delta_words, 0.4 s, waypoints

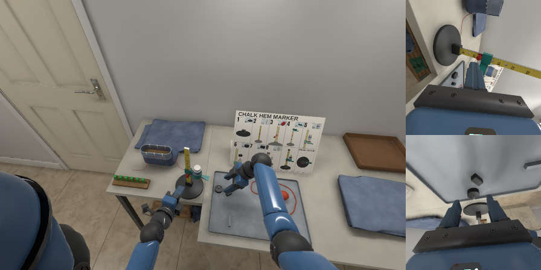R 112 803 451, -50 86 6, -13 0 -99, 59. L -93 743 392, 31 35 89, 13 -94 32, 0. Base. Camera 1671, 0 72 69, 100 0 0

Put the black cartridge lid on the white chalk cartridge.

R left 13 down 18 away 2 tipright 1 L right 0 B500500500
